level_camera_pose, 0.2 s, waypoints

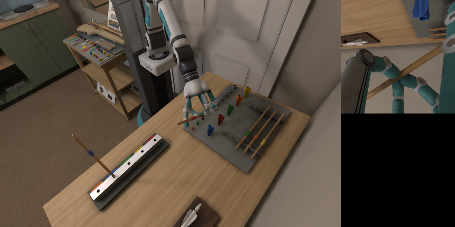R 73 543 430, 25 67 -70, 80 -55 -24, 5, tips 0 -10 131, 100 -33 140, 6 8 131, -6 9 131, -90 -29 145. Base. Camera 718, -9 76 64, 99 11 0
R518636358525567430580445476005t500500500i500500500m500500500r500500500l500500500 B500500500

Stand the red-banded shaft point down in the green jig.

R505632356522553418586450491000t500513488i501500500m492489489r507489489
